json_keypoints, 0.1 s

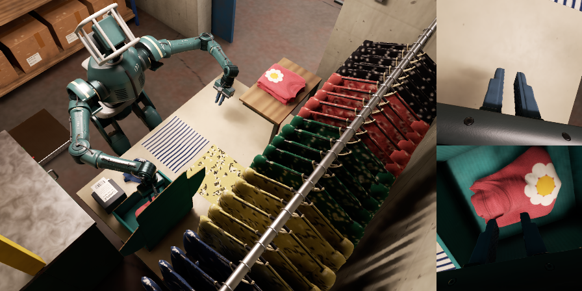R 595 -303 150, 7 -7 -100, -11 -99 7, 30. L 432 330 123, -8 -34 -94, -100 0 9, 15. Base. Camera 1170 -577 1501, -34 42 -84, 75 66 3
{"right": {"points": [587.5, -294.3, 269.7, 598.2, -278.3, 148.7, 592.7, -328.0, 152.0]}, "left": {"points": [442.1, 370.5, 235.1, 414.8, 330.0, 124.1, 449.5, 330.0, 121.0]}, "base": [0.0, 0.0, 0.000]}

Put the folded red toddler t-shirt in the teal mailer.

{"right": {"points": [586.8, -287.6, 264.4, 603.0, -274.8, 143.5, 589.7, -323.0, 147.0]}, "left": {"points": [442.3, 370.6, 234.4, 414.8, 330.1, 123.5, 449.6, 330.1, 120.4]}, "base": [0.0, 0.1, 0.000]}
